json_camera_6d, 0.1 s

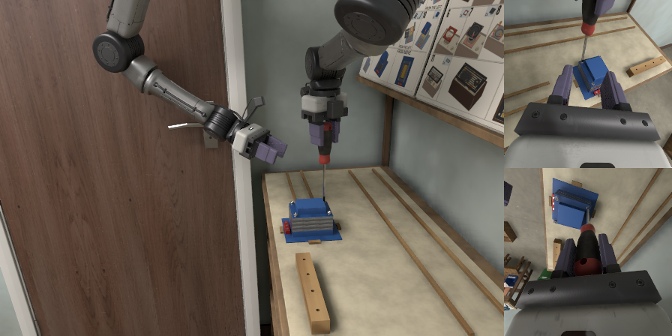R 171 -71 911, 6 94 34, 88 -21 43, 33. L 62 -39 977, 84 45 -30, -47 33 -82, 45. Base. Camera 489, -5 -94 -34
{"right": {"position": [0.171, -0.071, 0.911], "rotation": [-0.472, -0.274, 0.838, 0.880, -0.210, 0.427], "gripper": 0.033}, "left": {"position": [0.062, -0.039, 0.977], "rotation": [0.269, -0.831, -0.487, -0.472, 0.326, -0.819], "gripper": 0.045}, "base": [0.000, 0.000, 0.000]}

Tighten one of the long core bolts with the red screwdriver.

{"right": {"position": [0.173, -0.069, 0.911], "rotation": [0.047, -0.350, 0.936, 0.998, -0.032, -0.062], "gripper": 0.000}, "left": {"position": [0.062, -0.039, 0.978], "rotation": [0.269, -0.831, -0.487, -0.472, 0.326, -0.819], "gripper": 0.045}, "base": [0.000, 0.000, 0.000]}
